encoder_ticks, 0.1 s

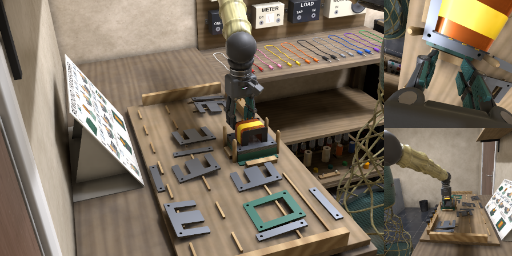R joints 109 46 59 113 96 70 -17, 679 -186 83, 0 0 -100, 98 -17 0, 47. Torso joints 621. Camera 1353 738 728, -41 -76 -51, -86 50 -5
3289,2567,2724,3337,3141,2843,1855,47,621

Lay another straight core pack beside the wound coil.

3307,2567,2751,3305,3176,2878,1657,30,621
